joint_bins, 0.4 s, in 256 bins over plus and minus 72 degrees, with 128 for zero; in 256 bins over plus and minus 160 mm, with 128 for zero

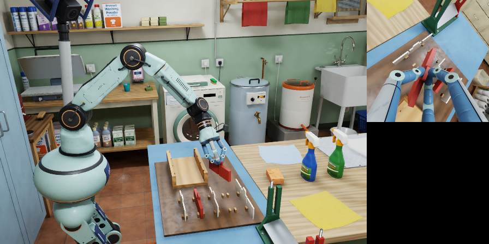R joints 15 38 95 119 -37 18, 551 -296 179, 16 -61 -77, -96 -27 1, 2, tips 0 -15 146, 6 3 146, -4 3 145. Torso joints 307. Base. Camera 151 -1335 787, 22 91 -36, 97 -25 -3

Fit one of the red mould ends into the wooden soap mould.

115 110 164 83 147 155 56 128 128 128 128 128 128 128 128 128 128 128 128 128
